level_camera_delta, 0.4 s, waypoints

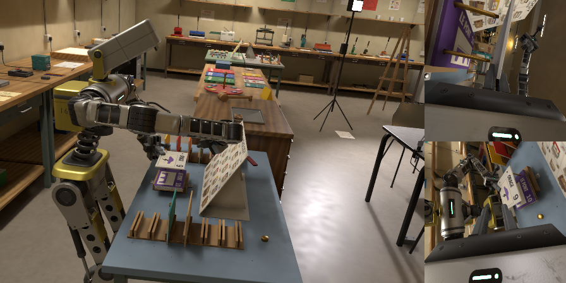R -8 465 1251, -54 44 72, 58 81 -7, 30. L -153 612 1429, 50 0 -87, 0 -100 0, 5. Base. Camera 742, 3 35 94, 100 -10 0

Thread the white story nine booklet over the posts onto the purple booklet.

R500500500500500500500 L499504500500500500495 B500500500
